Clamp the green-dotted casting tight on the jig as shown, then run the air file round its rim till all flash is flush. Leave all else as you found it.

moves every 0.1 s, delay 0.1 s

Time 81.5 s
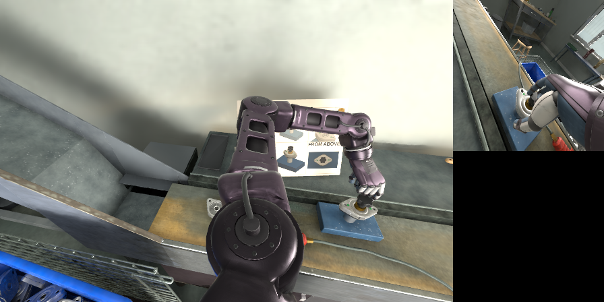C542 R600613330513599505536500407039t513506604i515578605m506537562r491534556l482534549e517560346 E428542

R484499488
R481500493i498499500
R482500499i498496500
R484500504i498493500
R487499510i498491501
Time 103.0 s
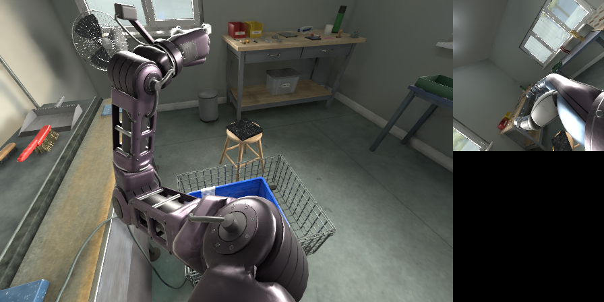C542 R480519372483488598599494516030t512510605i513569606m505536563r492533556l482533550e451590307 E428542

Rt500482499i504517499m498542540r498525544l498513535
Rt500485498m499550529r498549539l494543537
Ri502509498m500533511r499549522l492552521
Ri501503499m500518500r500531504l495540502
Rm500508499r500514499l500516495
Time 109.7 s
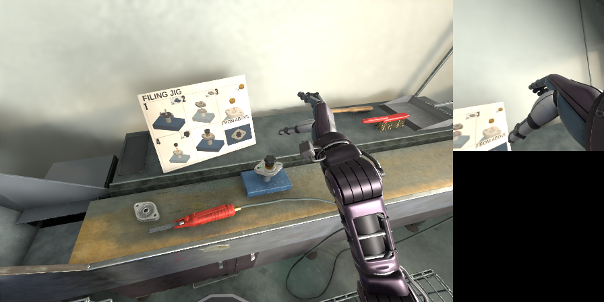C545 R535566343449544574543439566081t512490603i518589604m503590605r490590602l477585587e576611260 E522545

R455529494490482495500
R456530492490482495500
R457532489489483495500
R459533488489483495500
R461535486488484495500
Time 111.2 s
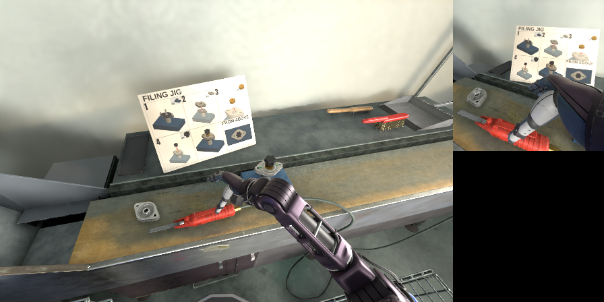C545 R491620320438578489473492596081t512490603i518589604m503590605r490590602l477585587e573613261 E522545

R500518493494498497500e503498500
R500510496496499498500e503498501
R500504499
hold
hold
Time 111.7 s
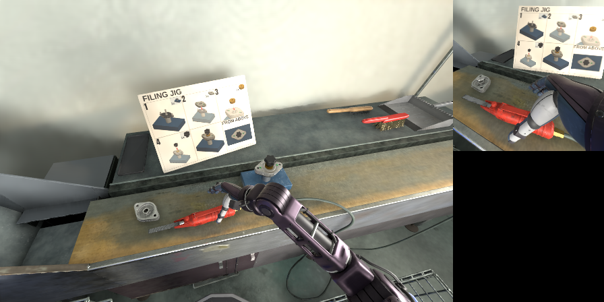C545 R492626318441579482471500596081t512490603i518589604m503590605r490590602l477585587e573613261 E522545

hold
hold
hold
R500500500
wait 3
R495507499t500511501i500493501m500488500r500488500l500495503
R490513498501500499500
R487519497501500498500t500507501i500493501m500495500
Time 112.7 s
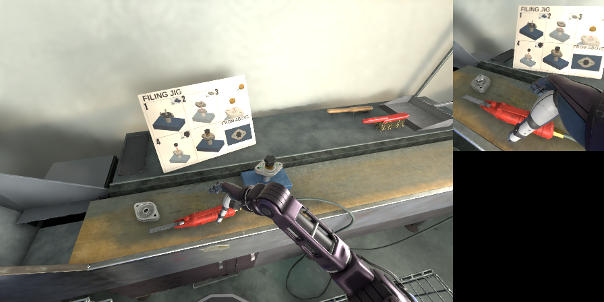C545 R490628317441579482471500596072t512498605i518583605m503581605r490581602l477581589e572614261 E522545

R488520498t500503500i500495500m500497500l500498501
R490522498501500498500t500503500i500498500
R492521498t501511501i500496501m500495500
R494517499500501499500t500504500i500498500m500499500
R497514499t500498500
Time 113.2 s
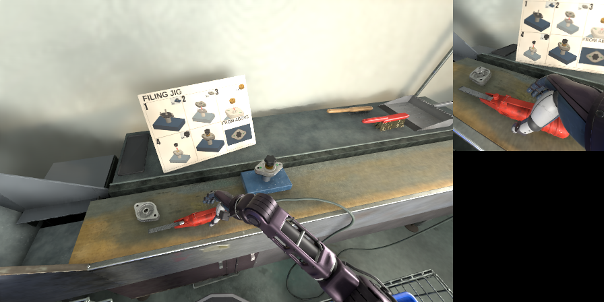C545 R486638316443581483471500596060t513505605i518578606m503577605r490578602l477580590e568617258 E522545

R498510500i500500499m500501500
R499509500
hold
hold
hold
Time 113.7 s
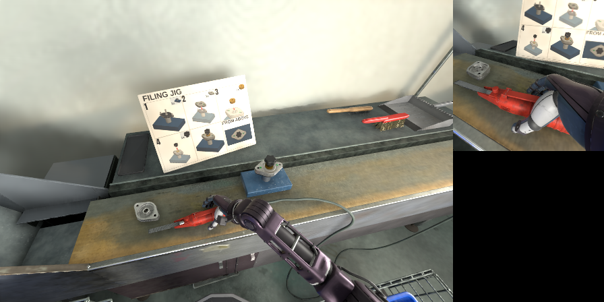C545 R486642316444581483472500596064t512501605i518577605m503578605r490578602l477579590e567618257 E522545

Rt500503500i500494500m500495500r500495500l500496502
hold
Rt500503500i500494500m500495500l500496501
Rt500503500i500494500m500495500r500495500l500494501
Rt500503500i500495500m500495500r500495500l500495500
Rt500503500i500495500m500495500r500495500l500495500
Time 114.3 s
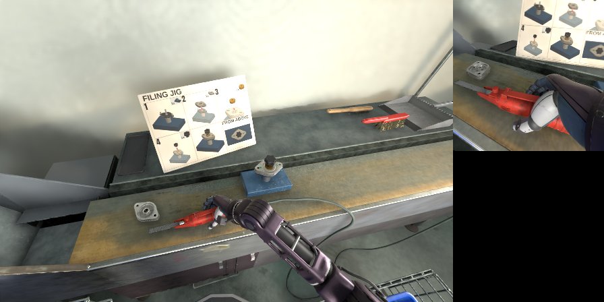C545 R486642316444581483472500596051t512505605i518568605m503570605r490570602l477571592e567618257 E522545

Rt500503500i500495500m500495500r500495500l500496500
Rt500503500i500495500m500495500r500495500l500495500
Rt500504500i500495500m500495500r500495500l500495500
Rt500504500i500495500m500495500r500495500l500496500
Rt500504500i500501500m500495500r500495500l500495500
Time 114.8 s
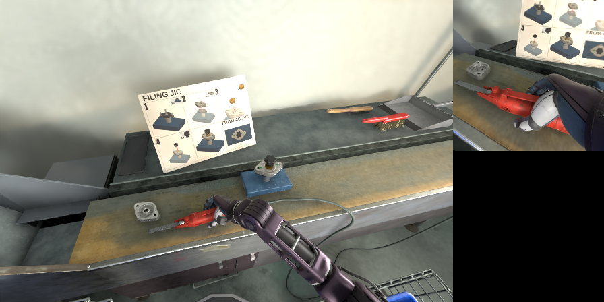C545 R486642316444581484472500596040t512510605i518562605m503563605r490563602l477564592e567618257 E522545

Rt500505500i500501500m499500500r500495500l500495500
Rt500505500m500501500r500495500l500495500
Rt500505500r499500500l500495500
Rt500502500l500495500
Rt501513497i500494499m500496499r500497499l500499500
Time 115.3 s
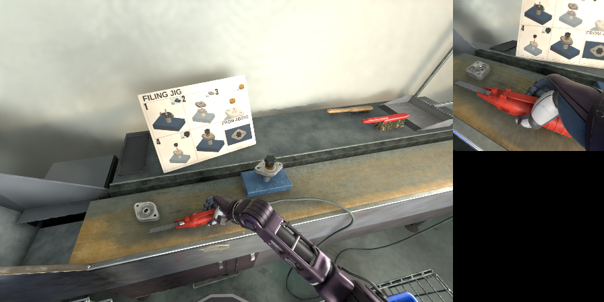C545 R486642316444581484472500596036t512514605i518563605m503563605r490560603l476559592e567618257 E522545

Rt502526493i500487497m500493498
Rt503535487i500483495m500490497r501495499
R500497500t503532488l501498500
R500492500t503533487i499483495m500490497r500495499l501497499
R502485501
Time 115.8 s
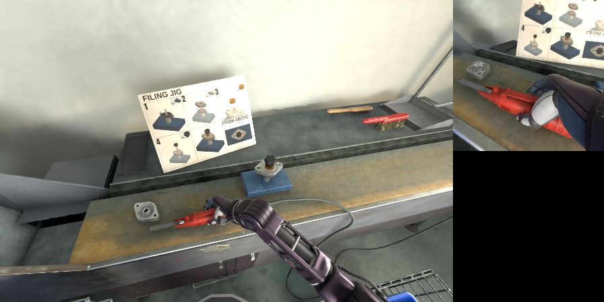C545 R486642316444581483472500596030t513518604i518561605m503560605r490560602l476559592e567618257 E522545

R505479502i499482495
R513476503500499500500m501490497r501495499
R522475505500498500500
R533479508
R543485511501498500500
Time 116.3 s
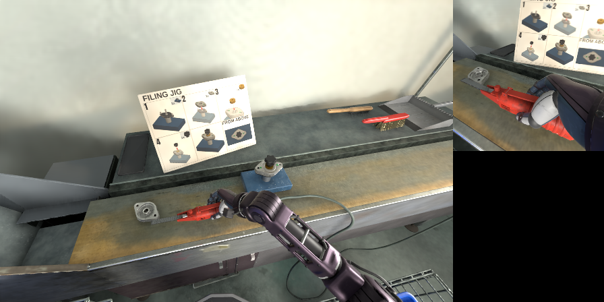C545 R494631318444581483470500596030t514518604i517561605m503560605r490559602l476558591e574613259 E522545

R550490513500497500500
R554494515500497500500t501532487
R555496517500497500500
R555498518500497500500
R554498520500497500500
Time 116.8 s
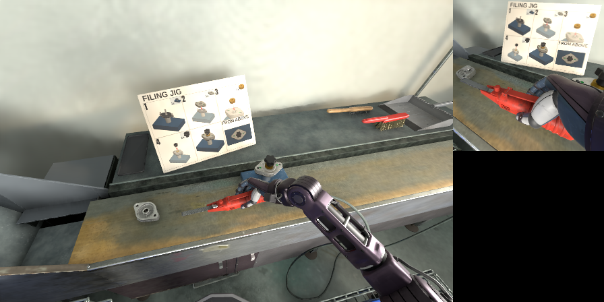C545 R517629325444581480466500594030t514518604i517561605m503560605r490559602l476558591e588604257 E522545

R553497521500497499500
R552497522500497499500
R553497525501498499500t502533487r500495499
R554496531501499500500
R545498532499498500500
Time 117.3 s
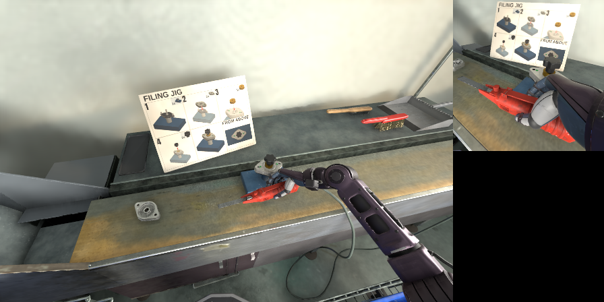C545 R546628338445581478461499592030t514517604i517559605m503558605r490557602l477556591e591597262 E522545

R533501525
R521501520500499499500
R510504516
R503508511500499499500
R499509506
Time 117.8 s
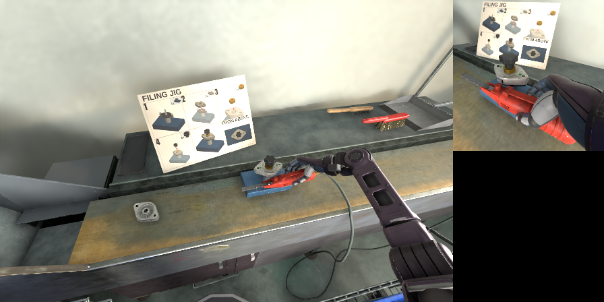C545 R557631347446581476460500591030t515517604i517560605m503559605r490557602l477556591e585592271 E522545

R499507502
R499503500
hold
Rt500533487r500495498
R499499499
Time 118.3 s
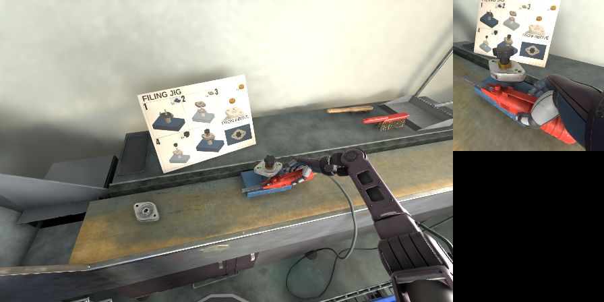C545 R557633348446581476459500591030t515517604i517560605m503559605r490557602l477556591e584593273 E522545

hold
hold
hold
hold
hold
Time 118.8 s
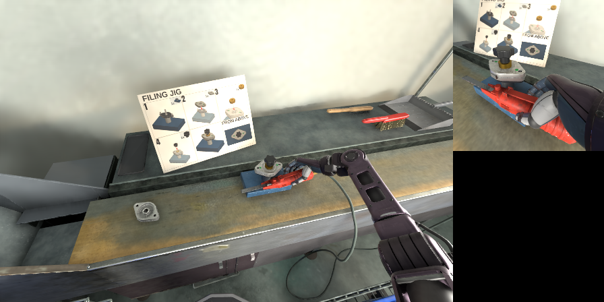C545 R557633348446581476459500591030t515517604i517560605m503559605r489557602l477556591e584593272 E522545

hold
hold
hold
hold
hold
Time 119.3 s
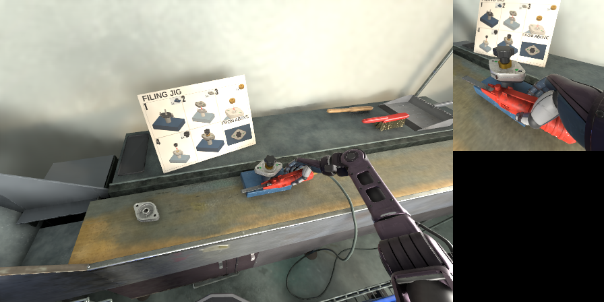C545 R557633348446581476459500591030t515517604i517560605m503559605r489557602l477556591e584593272 E522545

hold
R499500499t499527491i500486496m501493498r500497499
Rt499511498i500494499m500497499r500499500
Rt500499500i500501500m500501500r500501500l500501500
Rt500497500i500503500m500503500r500503500l500503500
Rt500496499i500505500m500505500r500505500l500506500
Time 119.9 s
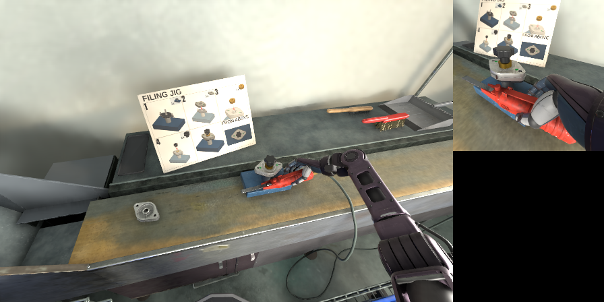C545 R557633348446581476459500591034t515514605i516561605m503560605r489558602l477557591e584593272 E522545

Rt499486499i500516500m500512500r500512501l500517501
Rt498489499i501512500m500512500r500512500l500513501
Rt498493500i501506500r500510500
Rt499500500m500503500r500506500l500504499
Rr500503500l500503500
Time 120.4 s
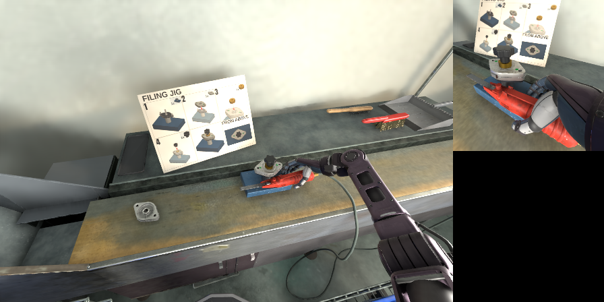C545 R557633348447581476459500591057t513504604i517573605m503573605r489572602l477573592e584593273 E522545

R499500500
R503500501503502494500
R509500503505504487500r500501500
R512500503507505482500
R512502503507505481500
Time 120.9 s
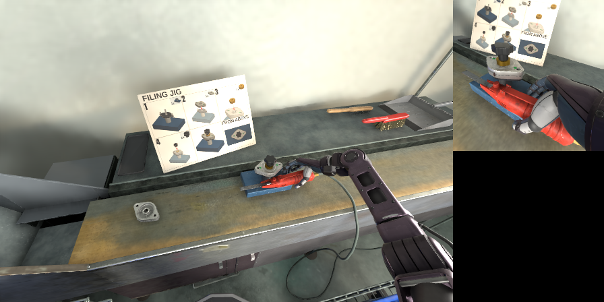C545 R559634349455587481462500593056t513505604i517573605m503573605r489574602l477573592e587592270 E522545

R510505503507505481500
R509509503507505481500e510497492
R506513502506504483500
R502515500504503487500
R499514499503502492500
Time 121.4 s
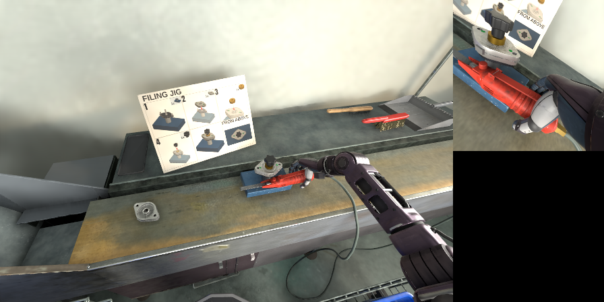C545 R565639351483598495470500595056t513505604i517573605m503573605r489574602l477573592e591592266 E522545

R498511499502501495500
R498506499
hold
hold
hold
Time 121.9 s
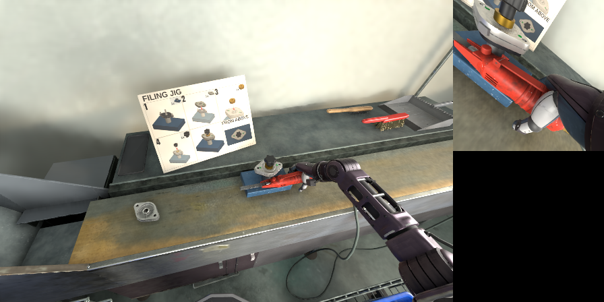C545 R565642351488599497471499596056t513505604i517573605m503573605r489574602l477573592e591594266 E522545

hold
hold
hold
Rt501516500i500489500m500490500r500488500l498505499
Rt501518502i502494502m500491501r500489500
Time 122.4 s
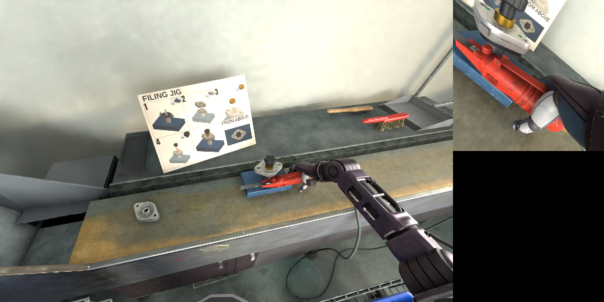C545 R565643351488599497471500596055t513505604i517573605m503573605r489574602l477573592e591594266 E522545

Rt503528496i502487499m500491500r500489500
Rt504531490i501487498m500491500r500492500l499500500
Rt504532487i499486498r500494500l500498500
Rt504529483i499489498
Rt504526480i499490498l501498500
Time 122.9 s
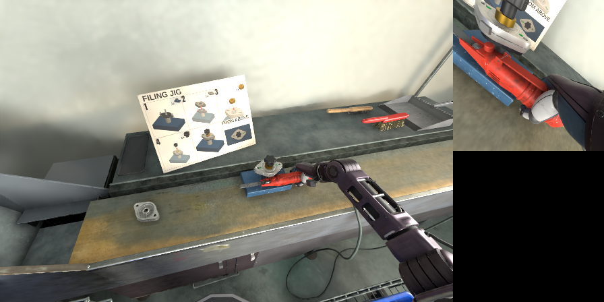C545 R565643351489599497471500596002t516541598i518553604m503558605r489558602l475575591e591594265 E522545

Rt504524478i499489496l502495501
Rt504523477i499488496l502493501
Rt504522477l502492501
Rt504522477l501493501
Rl501494500
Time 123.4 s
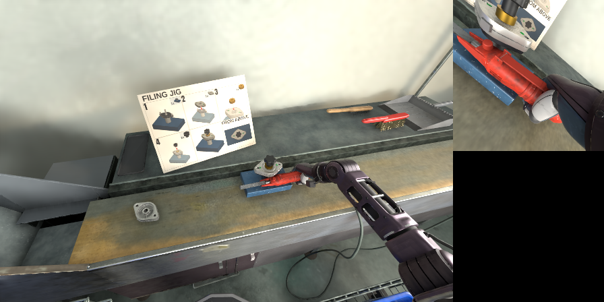C545 R565644351489599497470500596000t517543593i518549603m503557605r489557602l477567592e590594265 E522545

Rl500497500
Ri499488494m500492500r500492500l499489500
Rm501487494r500487495l500487499
Rm501487494r501487495l500488499
Rm501488493r501488494l502488498
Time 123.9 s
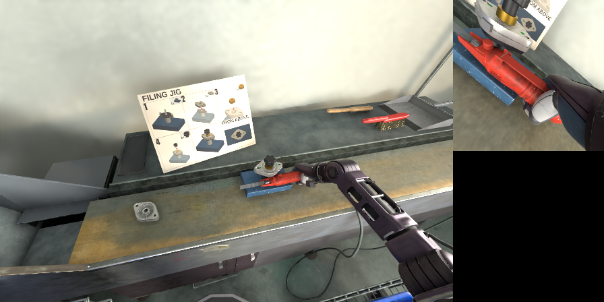C545 R565644350489599497470500595000t517543593i518548602m504548603r489548600l476556592e590594265 E522545

Rm500489492r502489493l502489497
Rm500489492r501489493l502489497
Rm500490491r501490492l503489496
Rm500491491r500491491l503490496
Rm500492490r500493494l504491496
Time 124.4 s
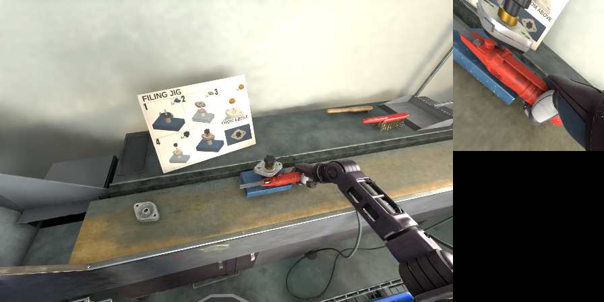C545 R565644350489599497469500595000t517542593i518547602m504531591r491532590l478546589e590594265 E522545

Rm500492490r500497497l503494497
Rm500493490
Rm501493490
Ri499489495m501494490l502495498
Ri499489494m501494489l502495497
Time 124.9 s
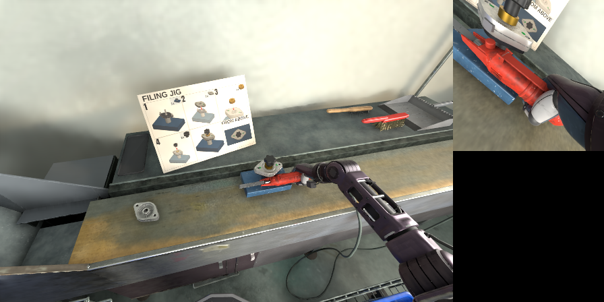C545 R565644350489599497469500595000t517542592i518547602m505527582r491530587l479542587e590594265 E522545

R499494500l503494497
R500491495i499489494
R501488490l503495497
R502485485
R502480484500500499500l503496497
